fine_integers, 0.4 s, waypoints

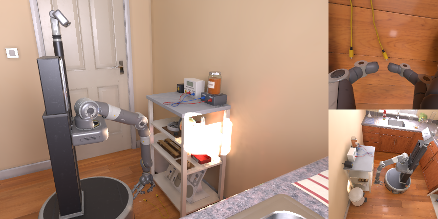R 445 174 83, -5 -1 -100, -98 -20 5, 18, tips 0 -22 158, 30 125 157, 0 20 160, -30 124 157. Base. Camera 68 -1358 1292, 32 90 -30, 94 -34 -1
44500,17415,8274,24021,-19623,-425,1844,0,-2203,15764,3034,12451,15670,0,1971,16002,-3034,12450,15697,0,0,0

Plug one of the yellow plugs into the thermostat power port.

44523,17389,7876,24181,-19493,-437,1824,0,-2189,15768,3034,12457,15662,0,2019,15997,-3034,12469,15669,1,0,1
